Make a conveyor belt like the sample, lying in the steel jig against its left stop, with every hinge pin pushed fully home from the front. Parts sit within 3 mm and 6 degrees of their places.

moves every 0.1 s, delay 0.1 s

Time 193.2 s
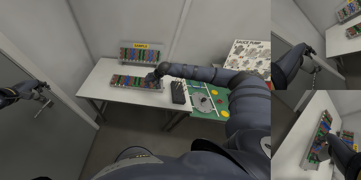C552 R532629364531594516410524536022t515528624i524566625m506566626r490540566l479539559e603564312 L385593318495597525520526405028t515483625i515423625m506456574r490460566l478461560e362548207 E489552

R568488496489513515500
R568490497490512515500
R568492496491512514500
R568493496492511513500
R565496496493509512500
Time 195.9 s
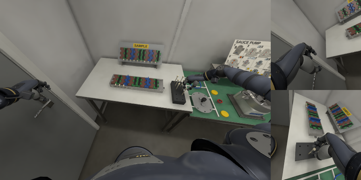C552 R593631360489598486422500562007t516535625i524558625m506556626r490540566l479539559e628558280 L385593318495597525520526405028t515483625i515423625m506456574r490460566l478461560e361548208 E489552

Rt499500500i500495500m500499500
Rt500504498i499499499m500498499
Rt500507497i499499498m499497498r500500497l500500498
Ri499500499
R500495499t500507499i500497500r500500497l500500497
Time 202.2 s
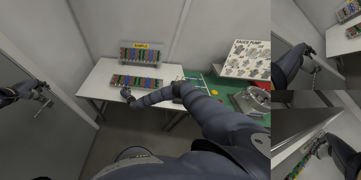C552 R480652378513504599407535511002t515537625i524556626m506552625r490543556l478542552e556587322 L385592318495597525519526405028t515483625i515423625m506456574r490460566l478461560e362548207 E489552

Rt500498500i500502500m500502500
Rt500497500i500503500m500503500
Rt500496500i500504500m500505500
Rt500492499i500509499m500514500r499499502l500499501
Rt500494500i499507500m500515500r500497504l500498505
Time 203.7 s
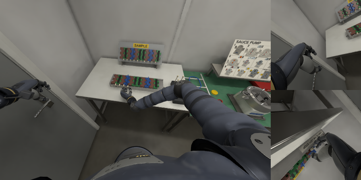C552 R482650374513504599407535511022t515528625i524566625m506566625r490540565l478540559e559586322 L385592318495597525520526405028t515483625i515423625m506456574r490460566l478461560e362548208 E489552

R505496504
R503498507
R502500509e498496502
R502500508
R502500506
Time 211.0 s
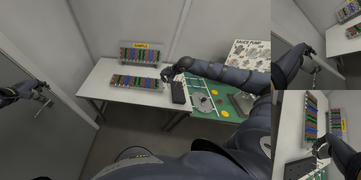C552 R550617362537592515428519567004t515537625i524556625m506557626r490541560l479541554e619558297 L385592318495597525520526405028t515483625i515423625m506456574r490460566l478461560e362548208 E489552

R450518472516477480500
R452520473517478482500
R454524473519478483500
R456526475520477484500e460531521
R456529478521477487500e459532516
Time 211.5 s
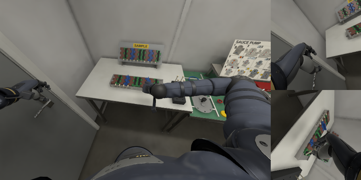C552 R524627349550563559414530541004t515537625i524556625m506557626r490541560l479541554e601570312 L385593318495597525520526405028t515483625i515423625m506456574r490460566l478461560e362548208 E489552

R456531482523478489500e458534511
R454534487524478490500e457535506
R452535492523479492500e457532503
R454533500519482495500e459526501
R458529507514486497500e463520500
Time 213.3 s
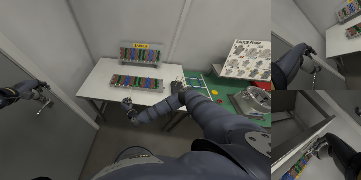C552 R484651348517511598407534512004t515537625i524556625m506557626r490541560l479541554e564595316 L385592318495597525520526405028t515483625i515423625m506456574r490460566l478461560e362548208 E489552

R503502510
R502501508
R502500507
R501499507
R501499505
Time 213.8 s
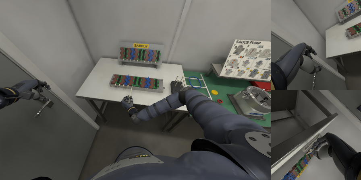C552 R486652352519511598407534514004t515537625i524556625m506557626r490541560l479541554e564594317 L385592318495597525520526405028t515483625i515423625m506456574r490460566l478461560e362548208 E489552

hold
hold
hold
R501500507t501509497i500496499m500495497
R502500516t501514495i499494498m500492496r499501498l500500499
R504500527t501515495l500500498e501490506
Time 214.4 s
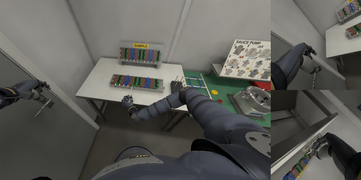C552 R486652354519511598407534514004t515537625i524556625m506556626r490541560l479541554e565594317 L385592318495597525520526405028t515483625i515423625m506456574r490460566l478461560e362548208 E489552

R506500534i498493498r500501497e501488507
R507500538m499491496r500501498l500501498e502489506
R506500537r500501498l500501498e501491505
R505500529
R504500520t501511496i499495498m500494497
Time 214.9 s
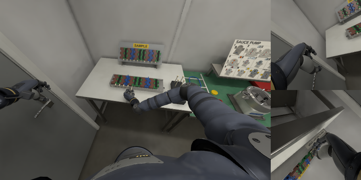C552 R489652374519511598407534514003t515538624i524555626m506556626r490543556l478542551e565588320 L385592318495597525520526405028t515483625i515423625m506456574r490460566l478461560e361548208 E489552

R502500510t500504499i500499499m500498499l500500501
Rt500499500i500501500m500501500r500500501
Rt500498500i500502500m500503500
Rt500497500i500503500m500504500
Rt500496500i500504500m500504500
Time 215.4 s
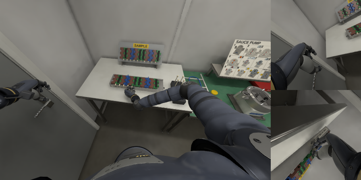C552 R489652377519511598407534514006t515536625i524556626m506558626r490543557l478542552e565588320 L385592318495597525520526405028t515483625i515423625m506456574r490460566l478461560e361548208 E489552

Rt500492500i500509500m500508500r500498503l500500501
Rt500494500m500505500r500499503l501498503
Ri500505500r500497504
Rr500497504l501497504
Rr500498504l501498503
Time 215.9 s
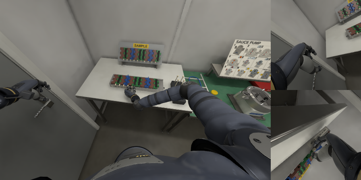C552 R489652377519511598407534514022t514528625i524566626m506565626r490540561l478540555e565588320 L385592318495597525520526405028t515483625i515423625m506456574r490460566l478461560e362548208 E489552

R500500496r500500502l501499503
R499499491r500500502
R501498490r500501502
R503496491l500500501
R506494494
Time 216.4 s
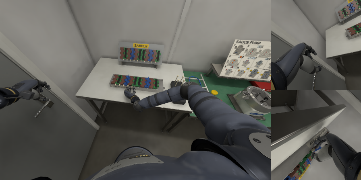C552 R489652374519511598407534514022t514528625i524566626m506565626r490539565l479539558e566588320 L385592318495597525520526405028t515483625i515423625m506456574r490460566l478461560e362548208 E489552

R508492497l500500501
R507493501
R505496504
R502498507
R502499509
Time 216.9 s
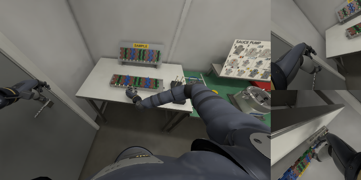C552 R492649373519511598407534514022t514528625i524566626m506565626r490540566l479539559e570586320 L385592318495597525519526405028t515483625i515423625m506456574r490460566l478461560e361548208 E489552

R502500508
R503500506
R503500505
hold
hold
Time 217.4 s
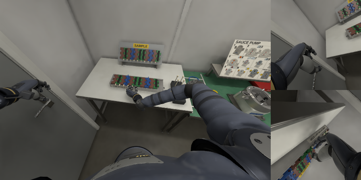C552 R493649376518511598407534513022t514528625i524564625m506565626r490540566l479539559e570586321 L385592318495597526520526405028t515483625i515423625m506456574r490460566l478461560e362548208 E489552

R501500502e497497502
R500499498500502500500
R501495495495505501500i500502501
R503492491489509502500
R508487490484515504500i499500500
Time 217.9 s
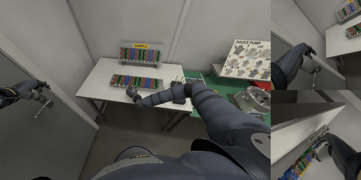C552 R493648375521514597407534515022t515528625i524566626m506565626r490540566l479539559e570585321 L385593318495597525520526405028t515483625i515423625m506456574r490460566l478461560e362548207 E489552

R514484490480519506500
R522483493478521508500
R528482496477522510500i500499500
R533482498477522513500e526480499
R538481499478523515500e533479495
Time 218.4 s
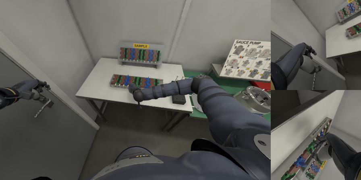C552 R503641370546550573411532534022t515528625i523566626m506565626r490540566l479539559e576578322 L385593318495597525520526405028t515483625i515423625m506456574r490460566l478461560e362548208 E489552

R543481500480523517500e539481489
R548481501481523518500
R554482503483523519500
R559482504484522521500
R563483504486522521500
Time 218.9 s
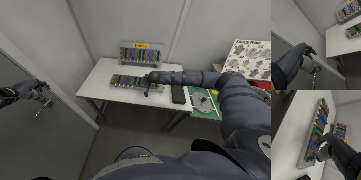C552 R527632368545585528422522559022t515528625i523565626m506565626r490540566l479539559e598568315 L385592318495597525519526405028t515483625i515423625m506456574r490460566l478461560e362548207 E489552

R565484504489521521500
R565485503491519521500e540483457
R565487503493518520500e534481458
R565489504495517518500
R565492503496516517500
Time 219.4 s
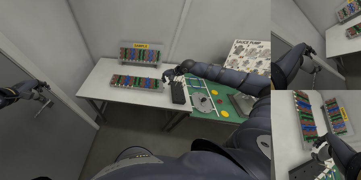C552 R560625370513599498442509581022t515528625i523565626m506565626r490540566l479539559e621559293 L385592318495597526520526405028t515483625i515423625m506456574r490460566l478461560e361548208 E489552

R562495503497514515500
R557498502498511513500
R544502500499507509500
R531505499500505505500
R518505500
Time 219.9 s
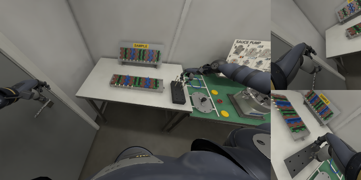C552 R590623371486599493461501592022t515528625i523565626m506565626r490540566l479539559e629555279 L385592318495597526519526405028t515483625i515423625m506456574r490460566l478461560e361548208 E489552

R509503500500501501500
R502502499
R500501499
hold
hold
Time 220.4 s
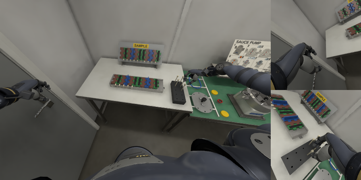C552 R595624371484598493463500593022t515528625i523565626m506565626r490540566l479539559e629555278 L385592318495597525520526405028t515483625i515423625m506456574r490460566l478461560e361548208 E489552

R500500500
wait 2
R500506500
R500512500
R500514500
R500512500
R499508500
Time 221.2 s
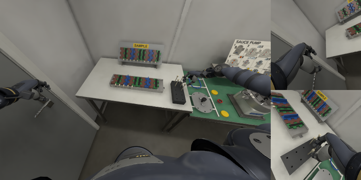C552 R595628371484598493463500593022t515528625i523565626m506565626r490540566l479539559e629556279 L385592318495597525519526405028t515483625i515423625m506456574r490460566l478461560e361548208 E489552

R499504500t500505500i500495500m500495500
Rt500506500i500494500m500494500
Ri500494500m500494500
Rt500505500i500493500m500494500
Rt500505500i500493500m500494500
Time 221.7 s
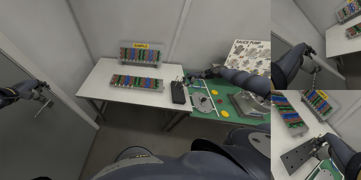C552 R595631371484598493463500593012t515533625i523560626m506560626r490540566l479539559e629556279 L385592318495597525520526405028t515483625i515423625m506456574r490460566l478461560e361548208 E489552

Rt500505500i500493500m500494500
Rt500502499i500497499m500498499
Rt501506498i499496498m500498498r500500499l500501499
Rt501508497m500498498r500500497l500501498
R500494500t501509498m500496499l501500497
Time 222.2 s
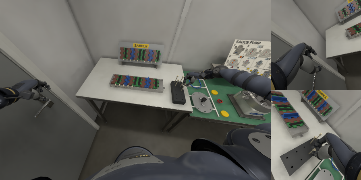C552 R595631371484598493463500593005t514535625i524554626m506556626r490540566l479539559e629556279 L385592318495597525520526405028t515483625i515423625m506456574r490460566l478461560e361548208 E489552

R500486499t501507498i500496499r500500497l501500497
R500475500r500501498
R499468500
R494470499500499499500r500501498l500501499
R486477498
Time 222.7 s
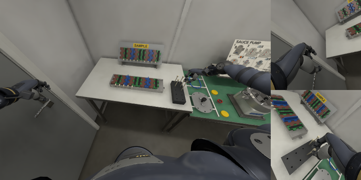C552 R595621371484598494463500593004t515536625i525554626m507555626r490541562l479539556e630554277 L385592318495597525520526405028t515483625i515423625m506456574r490460566l478461560e361548208 E489552

R469483497501497497500
R453488496502494493500
R440492494503491489500
R434496492504489486500e488504528
R431499490506486483500
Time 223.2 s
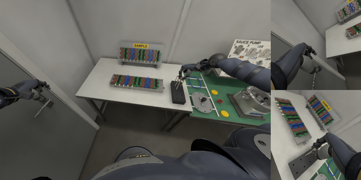C552 R573613368497600496454502589004t515536625i525554626m507555626r490541560l479540555e627554283 L385592318495597525520526405028t515483625i515423625m506456574r490460566l478461560e361548208 E489552

R432502488508484481500
R433507485509483480500
R435511482512482480500
R437515478515481479500
R440519475517480478500e458520540
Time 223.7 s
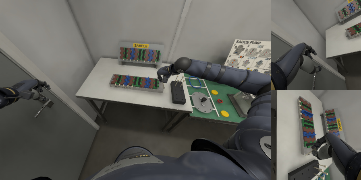C552 R541615362528595515433508574004t515536625i525554626m507555626r490541560l479540555e616560300 L385592318495597525520526405028t515483625i515423625m506456574r490460566l478461560e361548207 E489552

R445523473519479479500e454523535
R451526473520478481500e455527527
R459530475522478483500e457531518
R465533477524479484500
R470535481525479486500t502507498m499496497l500500499
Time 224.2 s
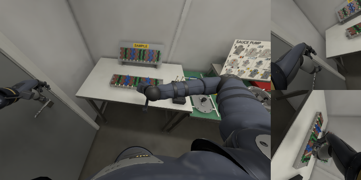C552 R514627349544567559413515548004t515536625i525554626m507555626r490541560l479540555e593573317 L385592318495597525520526405028t515483625i515423625m506456574r490460566l478461560e362548208 E489552

R474537485526479489500
R477538491525479491500e477527496
R480538496524480493500e478522496
R482531502518485496500
R484524506512490498500i498496498m500497499
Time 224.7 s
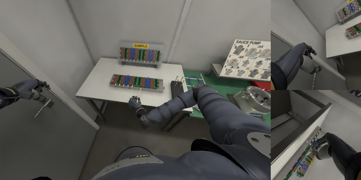C552 R499645344524523594404518520003t516536624i525554626m506555625r490541560l479540554e577589316 L385592318495597526520526405028t515483625i515423625m506456574r490460566l478461560e362548208 E489552

R489514507506495499500
R494506504
R498501502
Rt499506499
R501500501500500500500
